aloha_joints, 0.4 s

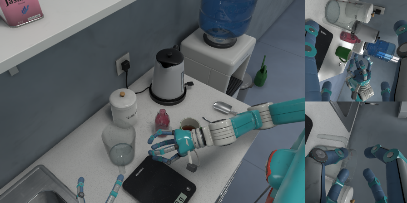R joints 41 8 -53 110 1 -62 81, 457 114 198, 70 63 -34, 64 -34 70, 36, tips 0 -25 123, 25 0 123, 0 25 123, -25 0 123. L joints 7 63 1 111 113 -51 -170, 457 316 228, 50 -79 -36, 81 28 51, 126, tips 0 73 123, 72 0 123, 0 -72 123, -73 0 123. Torso joints 565. Camera 192 456 877, 42 -54 -73, -78 -62 0
[0.122, 1.106, 0.009, 1.933, 1.965, -0.896, -2.974, 1.00, 0.000, 0.073, 0.123, 0.072, 0.000, 0.123, 0.000, -0.072, 0.123, -0.073, 0.000, 0.123, 0.720, 0.143, -0.917, 1.921, 0.021, -1.076, 1.422, 0.29, 0.000, -0.025, 0.123, 0.025, 0.000, 0.123, 0.000, 0.025, 0.123, -0.025, 0.000, 0.123, 0.565]

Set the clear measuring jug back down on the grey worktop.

done
